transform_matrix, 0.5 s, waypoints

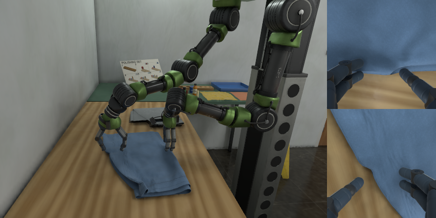R 682 72 848, -7 1 -100, -98 17 7, 59, tips 0 -39 145, 12 37 147, -12 37 147. L 448 81 847, 3 0 -100, -3 -100 0, 59, tips 0 39 146, 12 -38 146, -12 -37 147. Base. Camera 688 906 1312, -24 -91 -33, -97 24 4
right matrix: -0.173 -0.982 -0.070 0.682 -0.985 0.173 0.010 0.072 0.003 0.071 -0.997 0.848; gripper: 0.059; thumb: 0.000 -0.039 0.145; index: 0.012 0.037 0.147; middle: -0.012 0.037 0.147
left matrix: 0.999 -0.035 0.030 0.448 -0.035 -0.999 -0.004 0.081 0.030 0.003 -1.000 0.847; gripper: 0.059; thumb: 0.000 0.039 0.146; index: 0.012 -0.038 0.146; middle: -0.012 -0.037 0.147
base: 0.000 0.000 0.000

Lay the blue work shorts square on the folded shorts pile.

right matrix: -0.173 -0.983 -0.060 0.683 -0.985 0.173 0.008 0.072 0.003 0.060 -0.998 0.823; thumb: 0.000 -0.039 0.146; index: 0.012 0.037 0.146; middle: -0.012 0.038 0.147
left matrix: 0.998 -0.035 0.051 0.448 -0.035 -0.999 -0.005 0.081 0.052 0.003 -0.999 0.824; gripper: 0.060; middle: -0.012 -0.038 0.147
